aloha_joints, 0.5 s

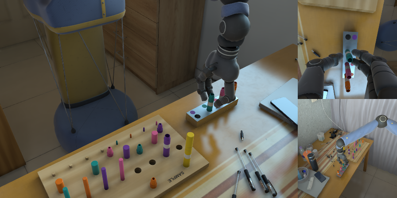R joints 108 -1 -121 68 -70 33 -24, 870 112 87, -9 -2 -100, -99 -4 9, 23, tips 0 -24 176, 15 22 178, -15 22 178. Torso joints 552. Base. Camera 1369 -461 686, -65 42 -64, 54 84 0
[1.892, -0.019, -2.117, 1.190, -1.223, 0.572, -0.417, 0.15, 0.000, -0.024, 0.176, 0.015, 0.022, 0.178, -0.015, 0.022, 0.178, 0.552, 0.000, 0.000, 0.000]

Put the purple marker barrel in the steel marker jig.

[1.964, 0.010, -2.125, 1.199, -1.253, 0.633, -0.445, 0.16, 0.000, -0.024, 0.176, 0.015, 0.022, 0.178, -0.015, 0.022, 0.178, 0.551, 0.000, 0.000, 0.000]
